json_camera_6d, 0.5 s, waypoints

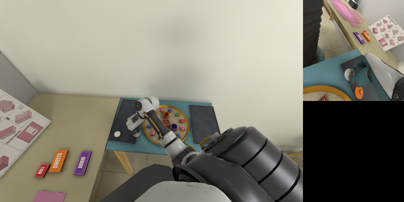R -93 184 778, 0 64 77, -90 33 -28, 1, tips 15 34 124, 16 57 126, 7 44 66, -10 41 59, -21 41 53. Base. Head -36 50. Camera 1547, 0 -64 -77
{"arm": {"position": [-0.093, 0.184, 0.778], "rotation": [0.435, 0.694, -0.575, -0.901, 0.333, -0.279], "gripper": 0.001, "thumb": [0.015, 0.034, 0.124], "index": [0.016, 0.057, 0.126], "middle": [0.007, 0.044, 0.066], "ring": [-0.010, 0.041, 0.059], "little": [-0.021, 0.041, 0.053]}, "base": [0.000, 0.000, 0.000], "head": [-0.623, 0.872]}

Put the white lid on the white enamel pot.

{"arm": {"position": [0.029, 0.133, 0.802], "rotation": [0.428, 0.696, -0.576, -0.904, 0.327, -0.276], "gripper": 0.000, "thumb": [0.015, 0.041, 0.122], "index": [0.017, 0.050, 0.123], "middle": [0.006, 0.044, 0.066], "ring": [-0.010, 0.041, 0.059], "little": [-0.021, 0.040, 0.053]}, "base": [0.000, 0.000, 0.000], "head": [-0.623, 0.872]}
